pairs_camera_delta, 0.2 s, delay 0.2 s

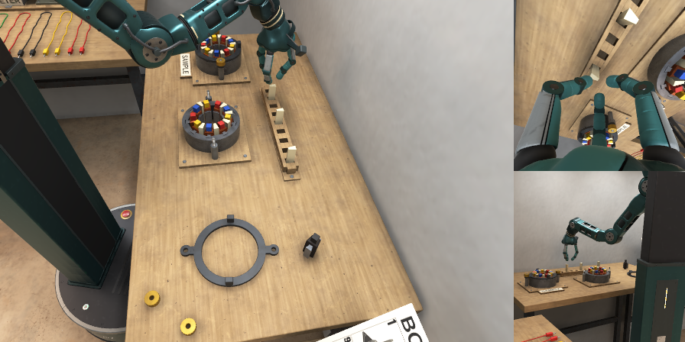R 43 -273 918, -6 62 78, -98 10 -15, 26, tips 0 -21 153, 18 11 153, -18 11 152. Base. Camera 665, 5 -62 -78

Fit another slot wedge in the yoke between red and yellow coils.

position x=+9 y=-5 z=+6 rotation rx=+0.3 ry=+0.4 rz=-0.3 grip=+1 thumb thumb_x=+0 thumb_y=-1 thumb_z=-1 index index_x=+0 index_y=+0 index_z=+0 middle middle_x=+0 middle_y=+0 middle_z=+0
